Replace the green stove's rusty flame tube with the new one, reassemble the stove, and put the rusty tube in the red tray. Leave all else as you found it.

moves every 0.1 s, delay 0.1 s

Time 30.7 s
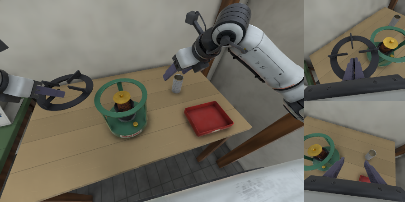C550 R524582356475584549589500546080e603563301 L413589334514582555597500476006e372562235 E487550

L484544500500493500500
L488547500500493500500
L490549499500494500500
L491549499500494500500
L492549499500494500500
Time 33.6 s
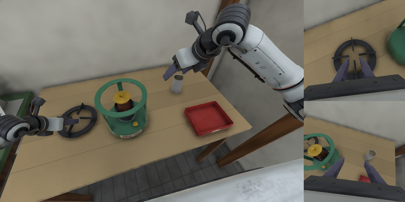C550 R524582356475584549589500546080e603563301 L401635334501582557600500497043e376576224 E487550

L516451502500502500500
L519453502500503500500
L521454502500503500500
L523454502500503500500
L525456503499503499500
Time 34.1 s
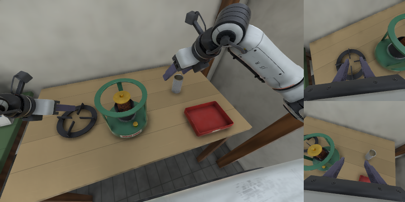C550 R524582356475584549589500546080e603563301 L410608335504582557600501493043e374570231 E487550

L530461504499503500500
L535467504500504500500
L541474504500504500500
L545480505500503500500
L549487505500503500500
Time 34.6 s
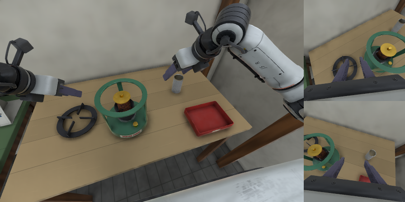C550 R524582356475584549589500546080e603563301 L427588337507582556599500487043e380568248 E487550

L550491505500503500500
L550493505500503499500
L549493506500503499500
L544495505500502500500
L536498503e521494521
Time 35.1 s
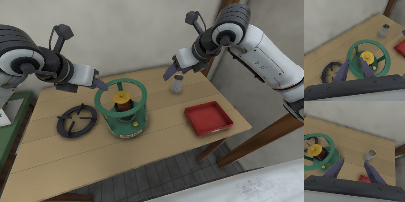C550 R524582356475584549589500546080e603563301 L455582339511582556598500481043e394568268 E487550

L527501503500501500500e511491514
L519502502e507494509
L512505501500501499500e505500504
L507506501
L503504500
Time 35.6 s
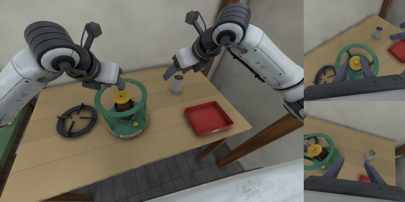C550 R524582356475584549589500546080e603563301 L468583341511582556598500480043e402565276 E487550

hold
hold
hold
L500508502
L501516504
